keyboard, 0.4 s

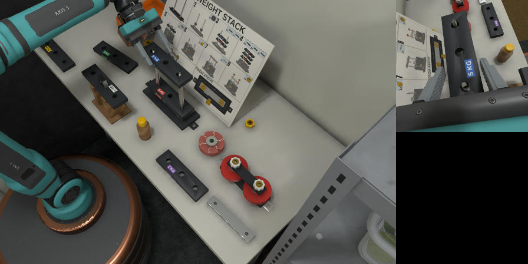R -118 795 745, 48 69 -53, -74 0 -67, 62. Camera 1001, 0 85 52, 100 0 0

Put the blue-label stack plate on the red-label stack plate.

> a1 s1 x26
